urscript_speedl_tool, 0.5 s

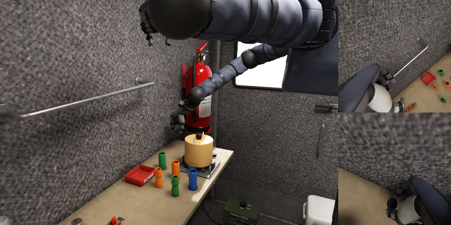R 37 426 1162, 0 100 -1, -77 1 64, 11, tips 16 29 124, 16 65 126, 7 45 63, -10 43 56, -22 42 51. L -28 -9 724, 0 100 0, 81 0 -58, 29, tips 15 -17 125, 15 -77 126, 6 -44 74, -10 -40 66, -21 -39 60. Base. Camera 1305, 0 27 96, 100 2 0

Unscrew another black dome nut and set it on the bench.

speedl(in_tool([-0.020, 0.028, 0.148, -0.01, -0.01, 0.12]), a=5) # right
rq_move(255) # right
set_thumb([-0.001, -0.003, -0.002]) # right
set_index([0.000, 0.000, 0.000]) # right
set_middle([0.000, 0.000, 0.000]) # right
set_ring([0.000, 0.000, 0.000]) # right
set_little([0.000, 0.000, 0.000]) # right
speedl(in_tool([0.000, 0.000, 0.000, 0.00, 0.00, 0.00]), a=5) # left
rq_move(178) # left
set_thumb([0.000, 0.000, 0.000]) # left
set_index([0.000, 0.000, 0.000]) # left
set_middle([0.000, 0.000, 0.000]) # left
set_ring([0.000, 0.000, 0.000]) # left
set_little([0.000, 0.000, 0.000]) # left
set_base([0.000, 0.000, 0.000])
